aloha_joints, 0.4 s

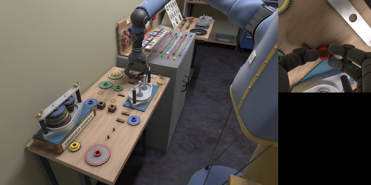R joints 114 46 -125 118 -67 6 -50, 671 -282 34, 1 0 -100, -88 -47 -1, 17, tips 0 -22 159, 15 17 160, -15 18 160. Torso joints 645. Base. Camera 468 725 656, 15 -80 -58, -98 -19 0
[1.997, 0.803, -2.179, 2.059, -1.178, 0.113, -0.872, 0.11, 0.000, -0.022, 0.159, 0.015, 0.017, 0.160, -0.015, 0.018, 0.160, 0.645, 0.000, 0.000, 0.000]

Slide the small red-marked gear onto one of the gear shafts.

[2.106, 0.806, -2.144, 2.079, -1.248, 0.223, -0.857, 0.01, 0.000, -0.012, 0.154, 0.015, 0.010, 0.156, -0.015, 0.010, 0.156, 0.644, 0.000, 0.000, 0.000]
